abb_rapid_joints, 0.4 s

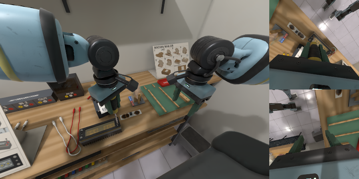R joints 134 71 -85 133 -71 101 -26, 350 -301 191, -1 0 -100, 100 0 -1, 75. L joints 150 5 -108 93 123 -76 110, 434 -38 195, 0 -1 -100, -53 85 0, 29. Torso joints 406. Base. Head -21 39. Camera 193 -31 472, 72 -28 -63, -36 -93 0
T_ROB_R: MoveAbsJ [133.7,71.0,-85.4,132.6,-71.2,101.2,-26.3], vmax, fine, tool0;
T_ROB_R: g_MoveTo 74.6;
T_ROB_L: MoveAbsJ [149.7,5.3,-108.2,93.0,123.4,-75.6,110.1], vmax, fine, tool0;
T_ROB_L: g_MoveTo 28.8;
Set_torso [405.9];
Set_base [0.0,0.0,0.0];
Set_head [-21.1,39.2];

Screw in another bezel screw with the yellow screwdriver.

T_ROB_R: MoveAbsJ [133.7,71.0,-85.5,132.6,-71.2,101.2,-26.3], vmax, fine, tool0;
T_ROB_L: MoveAbsJ [143.3,7.3,-101.0,93.4,116.1,-81.5,61.0], vmax, fine, tool0;
T_ROB_L: g_MoveTo 0.0;
Set_base [0.0,-0.1,0.0];
